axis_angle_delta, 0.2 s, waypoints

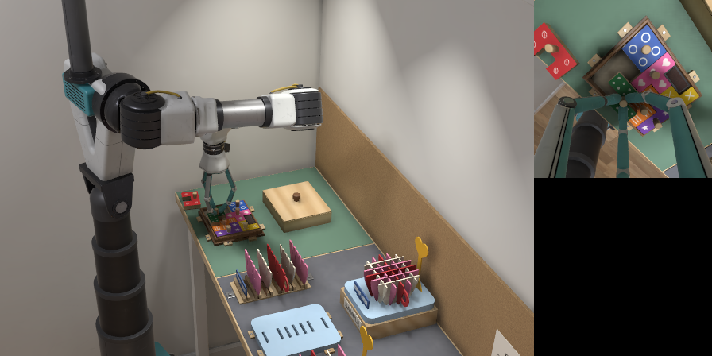R 338 14 51, 0 0 -100, 3 -100 0, 8, tips 0 -9 199, 9 5 199, -10 6 199. Base. Camera -688 -1647 1375, 50 69 -53, 81 -59 0

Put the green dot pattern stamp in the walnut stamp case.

position: 0.0 0.0 -0.7; rotation: 0.53 -0.83 -0.15 0.1; gripper: 0.0; thumb: 0.0 0.9 -0.3; index: -1.2 -0.7 -0.5; middle: 1.2 -0.7 -0.5
base: 0.0 0.0 0.0
